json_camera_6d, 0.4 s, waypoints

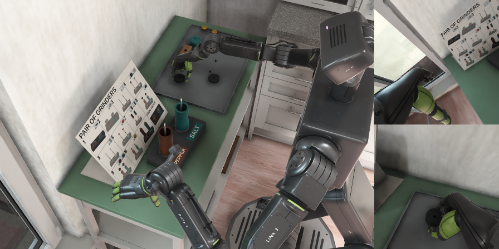R -31 -206 1772, -20 82 53, -84 -42 34, 28, tips 15 17 124, 15 77 126, 6 43 73, -10 40 65, -21 39 58. L -141 210 1185, 0 62 78, 93 28 -23, 96, tips 15 12 123, 21 -106 124, 4 -106 125, -13 -107 122, -28 -104 102. Base. Camera 2085, 0 -62 -78
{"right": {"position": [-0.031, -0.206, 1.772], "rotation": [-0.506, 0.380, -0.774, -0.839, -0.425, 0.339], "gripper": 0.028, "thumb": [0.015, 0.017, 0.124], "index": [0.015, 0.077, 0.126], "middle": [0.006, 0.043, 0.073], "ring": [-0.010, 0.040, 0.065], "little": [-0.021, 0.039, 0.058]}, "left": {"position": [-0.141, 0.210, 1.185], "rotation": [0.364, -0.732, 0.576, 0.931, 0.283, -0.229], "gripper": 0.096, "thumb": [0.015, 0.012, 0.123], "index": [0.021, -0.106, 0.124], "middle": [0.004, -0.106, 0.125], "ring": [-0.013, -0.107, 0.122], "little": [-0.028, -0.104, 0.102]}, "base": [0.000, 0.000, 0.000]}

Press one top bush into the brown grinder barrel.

{"right": {"position": [-0.040, -0.196, 1.689], "rotation": [-0.399, 0.428, -0.811, -0.903, -0.337, 0.266], "gripper": 0.013, "thumb": [0.015, 0.030, 0.123], "index": [0.016, 0.065, 0.123], "middle": [0.007, 0.043, 0.068], "ring": [-0.010, 0.040, 0.061], "little": [-0.020, 0.040, 0.054]}, "left": {"position": [-0.140, 0.210, 1.185], "rotation": [0.364, -0.731, 0.577, 0.931, 0.283, -0.229], "gripper": 0.096, "thumb": [0.015, 0.012, 0.123], "index": [0.021, -0.106, 0.124], "middle": [0.004, -0.106, 0.125], "ring": [-0.013, -0.107, 0.122], "little": [-0.028, -0.104, 0.102]}, "base": [0.000, 0.000, 0.000]}
